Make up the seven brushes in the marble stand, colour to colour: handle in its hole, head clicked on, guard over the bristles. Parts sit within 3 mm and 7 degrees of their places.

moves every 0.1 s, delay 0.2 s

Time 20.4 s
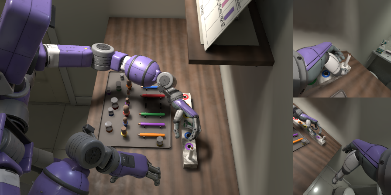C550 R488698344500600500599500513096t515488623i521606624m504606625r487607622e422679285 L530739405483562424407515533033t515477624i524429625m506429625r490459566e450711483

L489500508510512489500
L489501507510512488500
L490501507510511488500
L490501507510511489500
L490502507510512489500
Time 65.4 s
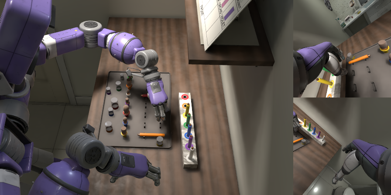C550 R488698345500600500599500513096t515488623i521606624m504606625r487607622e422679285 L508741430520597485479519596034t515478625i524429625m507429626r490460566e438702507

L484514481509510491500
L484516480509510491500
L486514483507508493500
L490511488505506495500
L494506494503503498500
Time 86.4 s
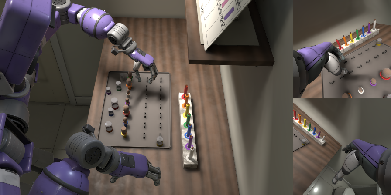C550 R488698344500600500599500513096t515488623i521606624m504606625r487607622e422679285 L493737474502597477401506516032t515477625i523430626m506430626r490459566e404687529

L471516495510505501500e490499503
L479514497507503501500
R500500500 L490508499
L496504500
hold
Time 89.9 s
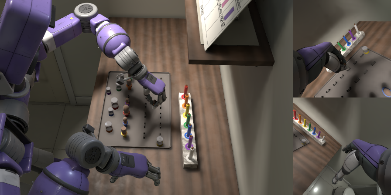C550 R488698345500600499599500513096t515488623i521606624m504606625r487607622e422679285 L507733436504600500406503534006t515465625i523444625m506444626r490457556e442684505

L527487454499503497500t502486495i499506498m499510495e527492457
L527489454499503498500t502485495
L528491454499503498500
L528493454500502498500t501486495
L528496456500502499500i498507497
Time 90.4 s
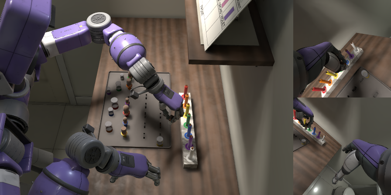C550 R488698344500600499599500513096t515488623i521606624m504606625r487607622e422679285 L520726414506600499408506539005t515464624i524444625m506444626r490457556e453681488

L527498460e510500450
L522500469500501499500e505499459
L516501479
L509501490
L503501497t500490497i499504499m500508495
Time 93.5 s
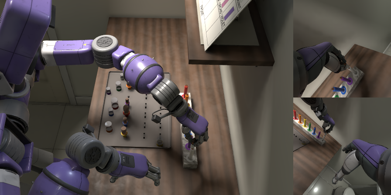C550 R488698344500600500599500513096t515488623i521606624m504606625r487607622e422679285 L537725390508600499410507543005t515465624i524445625m507444625r490457556e461682457

L500504500
L500505500
hold
hold
L500498500t502486496i499504499
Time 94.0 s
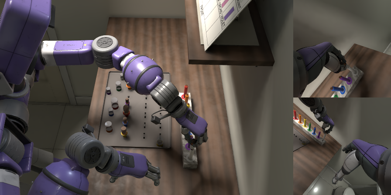C550 R488698345500600500599500513096t515488623i521606624m504606625r487607622e422679285 L537726390508600499410508543005t515465624i523445625m507444625r490457556e461683457

L500493500
L501493500
hold
hold
hold
L500503499
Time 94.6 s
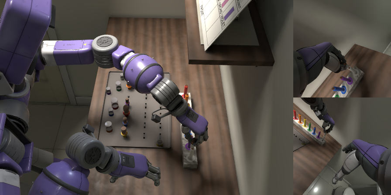C550 R488698344500600500599500513096t515488623i521606624m504606625r487607622e422679285 L537724390508600499410507543006t516465625i524444625m507444625r490457556e461682457

L500506499
L500507499
L500505500
L500504500
L500504501500500500500
hold
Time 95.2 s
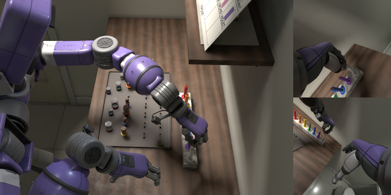C550 R488698344500600500599500513096t515488623i521606624m504606625r487607622e422679285 L537726390508600499410508543006t516465625i524444625m507444625r490457556e461683457

hold
hold
L500498500
L500493500t500487496
L501492500
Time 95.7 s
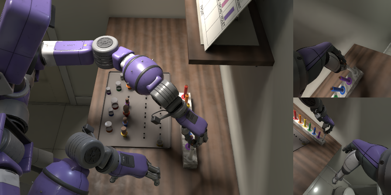C550 R488698345500600500599500513096t515488623i521606624m504606625r487607622e422679285 L537726390508600499410508543006t516465625i524444625m507444625r490457556e461683457

hold
hold
hold
L500504500
L500508501e499501503
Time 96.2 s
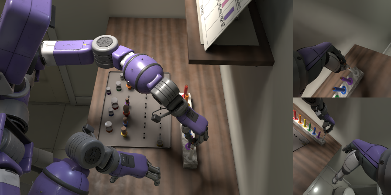C550 R488698344500600500599500513096t515488623i521606624m504606625r487607622e422679285 L537724390508600499410508543006t515465625i524444625m507444625r490457556e461682457

L500509501
L500505501
L500504500
hold
hold
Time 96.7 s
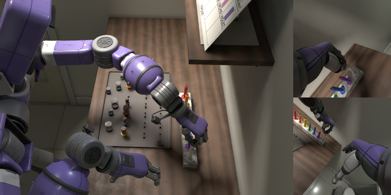C550 R488698345500600500599500513096t515488623i521606624m504606625r487607622e422679285 L537726390508600499410508543006t515465625i524444625m507444625r490457556e461682457

hold
L500497500
L500492500
L500492499
L500496500
hold
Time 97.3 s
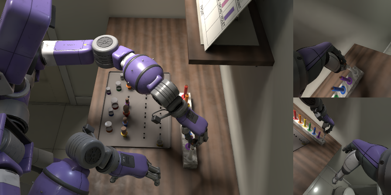C550 R488698344500600500599500513096t515488623i521606624m504606625r487607622e422679285 L537725390508600499410508543006t515465625i524444625m507444625r490457556e461682457

hold
L500502500501500499500
L500503500502500498500
L500504500
L500503500
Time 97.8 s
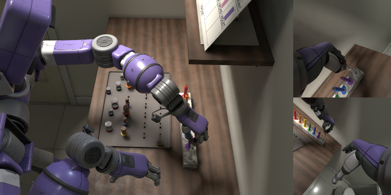C550 R488698345500600500599500513096t515488623i521606624m504606625r487607622e422679285 L537724390509600499410508543006t515465625i524444625m507444625r490457556e461681457

L500504500i500504499
L500504500
L500504500
L500503500
L500503500
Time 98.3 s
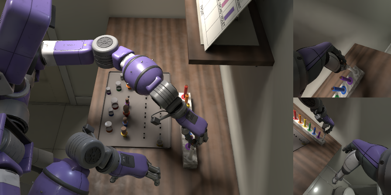C550 R488698344500600500599500513096t515488623i521606624m504606625r487607622e422679285 L537726390510600501410509543005t515465625i524444626m507444625r490457556e461682457

hold
hold
L500507500
L500512500
L500514500
L500517500
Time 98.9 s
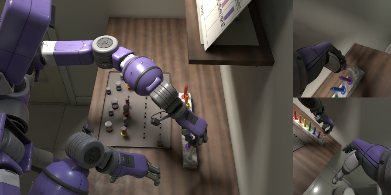C550 R488698344500600500599500513096t515488623i521606624m504606625r487607622e422679285 L537727390510599500410509543005t515465624i525445626m507444625r490457556e461683457

L500518500t501485495i498507497m499507497
L500515501
L500516501501500501500
Lt502488496i498506498
Lt501493498i498504499m500504498r500500501
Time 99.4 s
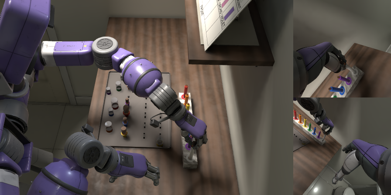C550 R487698345500600500599500513096t515488623i521606624m504606625r487607622e422679285 L537729390511599500410510543004t514463624i525444625m506444625r490457556e461684457

Lr500501502
L501514501t501495499i499503499m500503499
L501510501t500498500i500501500m500501500r500500499
L500505501t500501500i501500500m500499500
L500502500t500501500i500499500
L501499500t500502500i500498500m500498500
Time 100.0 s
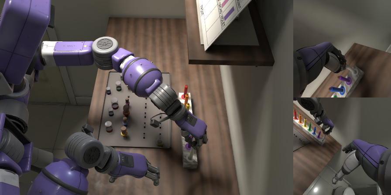C550 R488698344500600500599500513096t515488623i521606624m504606625r487607622e422679285 L537729390511599500410510543005t514463624i525443626m506444626r490458557e461684457

L500489501t500503500i500497500m500497500e500490500
L498479502t500506500i500493500m500493500r500500502
L493475507500501500500t501512501i500488500m500488500r500501505
L487478514500501501500i499489500m500489500r500503506
L480485524500501501500r500502507
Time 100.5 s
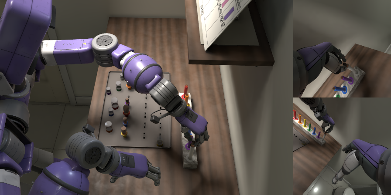C550 R488698344500600500599500513096t515488623i521606624m504606625r487607622e422679285 L536723391510599501410509543015t514468624i525438626m506438625r490457557e461681458

L474493533500502501500r500501505
L470501538500503502500e487497551
L467507541500503503500r500500502
L468510541500503503500
L468513542500504504500
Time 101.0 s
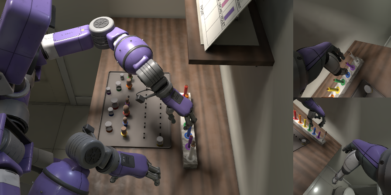C550 R488698345500600500599500513096t515488623i521606624m504606625r487607622e422679285 L524718406509600500412508546033t515477625i524429626m506429625r490460565e457677477

L468514542500504504500
L468515542500504503500e472506542
L468516540500504503500
L469516539500504503500
L468517538500504503500
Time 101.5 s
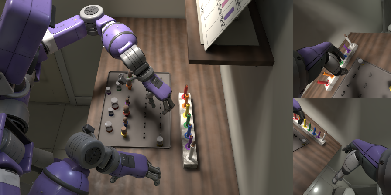C550 R488698345500600500599500513096t515488623i521606624m504606625r487607622e422679285 L506725428504600500415504552034t515478625i524429626m506429625r490460566e444681502

L466519538500503503500
L466521536500502502500
L466523534500502501500
L467523530e459505522
L470522525
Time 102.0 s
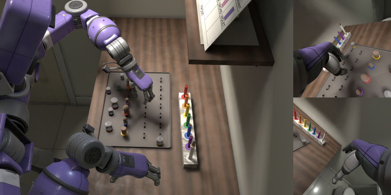C550 R488698344500600500599500513096t515488623i521606624m504606625r487607622e422679285 L489735448501600499418501557034t515478625i524429626m506429625r490460566e425686520

L475520519
L482516512
L491509505500501501500
hold
hold
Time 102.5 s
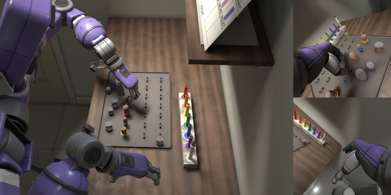C550 R488698345500600500599500513096t515488623i521606624m504606625r487607622e422679285 L475745458501600499418501557034t515478625i524429626m506429625r490460566e407689529

hold
L501510501501500500500t500493500i500506500m500505500
L501520501
L501523500i500506500m500505500
L500519500t500494500i500506500m500505500
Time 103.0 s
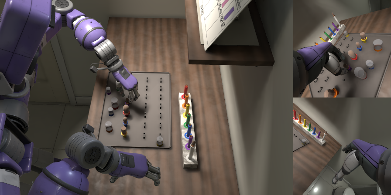C550 R488698344500600500599500513096t515488623i521606624m504606625r487607622e422679285 L475748459500600500418500558028t515475625i524431626m506431625r490460566e406689529

L500511500t500495500i500506500m500505500
L500504500t500494500i500506500m500505500
Lt500499500i500506500m500505500
Li500507500m500505500
Li500501499m501505500
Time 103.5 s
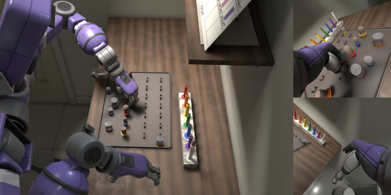C550 R488698345500600500599500513096t515488623i521606624m504606625r487607622e422679285 L475754459500600500418500558014t515468625i524440626m506439625r490460566e407692528

Lm501505500
Lm500505500
Lt501494498i499503499m500501499
Lt501488497i499506499m499503498r500500499
Lt501489497r500500497
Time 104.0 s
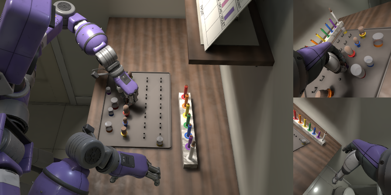C550 R488698344500600500599500513096t515488623i521606624m504606625r487607622e422679285 L476754459500600500418500558011t515469625i524441625m507444626r490460566e407692528

L500500500m500504498
L502495499r500500497
L506489498500499500500i499505498m500504498r500500497
L515487493500498500500t501490497i498506498
L524488487500497499500t501489497m499505498r500499498
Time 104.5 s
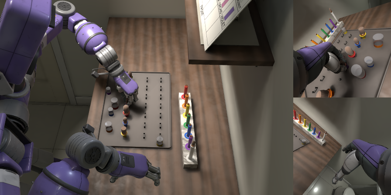C550 R488698345500600500599500513096t515488623i521606624m504606625r487607622e422679285 L476753459500600500418500558008t515467625i524443626m507444625r490460563e407692528

L532486481500494499500t501488497i498507498r500499498e534496485
L537482476500491498500t501487496m500506497r500499498e539493481
L537480472500489497500t501486496i499509497r500499498
L535479469500487497500
L535478467500487497500t501486495m499507496r500499498
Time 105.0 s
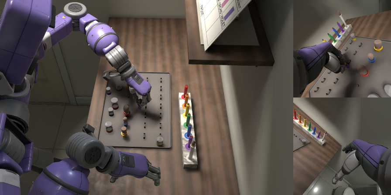C550 R488698345500600499599500513096t515488623i521606624m504606625r487607622e422679285 L491745449502600500413501548007t515466624i524442626m506445625r490459559e422690522

L534479467500488497500
L533479466500491497500
L533480465500493497500t502486496i497509497r500499499
L533482465500496498500e529489460
L533484464500498499500
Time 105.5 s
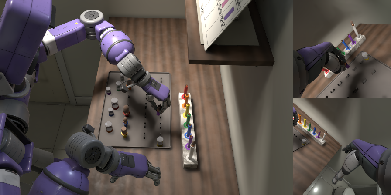C550 R488698344500600499599500513096t515488623i521606624m504606625r487607622e422679285 L510733432506600501405506529006t514465624i525443626m505445625r490458557e442688505

L533486464
L534488463
L533490464
L530494468500499499500t502487496i498511496r500500499
L525498476
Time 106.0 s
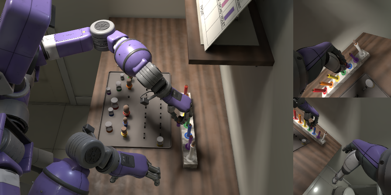C550 R488698344500600499599500513096t515488623i521606624m504606625r487607622e422679285 L530725410506600501404506526006t514465624i524442626m505445625r490457556e458683477

L518500483
L509501492
L503501498m501506498
hold
hold
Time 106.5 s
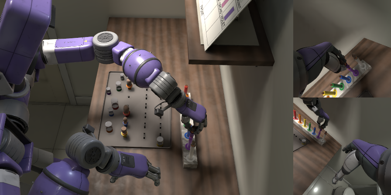C550 R488698344500600500599500513096t515488623i521606624m504606625r487607622e422679285 L538725402507600501404506525006t514465624i524443626m505445625r490457555e460683464

L500500500
Le501496499
hold
hold
L500500502501500499500
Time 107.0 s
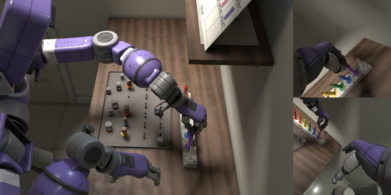C550 R488698344500600500599500513096t515488623i521606624m504606625r487607622e422679285 L538725402507600501404507525006t515465625i525443626m507445626r490457555e460683464

L500501503502500499500
L500502502
L500503500
L499504500
L499504500
